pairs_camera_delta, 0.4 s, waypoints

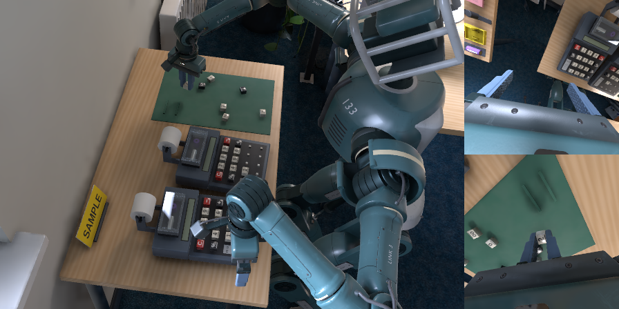R -146 -227 1575, -7 60 79, -88 -41 23, 17. L 15 199 982, -6 61 79, -4 -80 60, 110. Base. Camera 1963, 7 -61 -79

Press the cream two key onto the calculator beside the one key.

R: position x=+41 y=+39 z=-48 rotation rx=+2.7 ry=-24.4 rz=-32.5 grip=-8 | L: position x=+0 y=+0 z=+0 | base forward=+0 left=+0 turn_left=+0.0
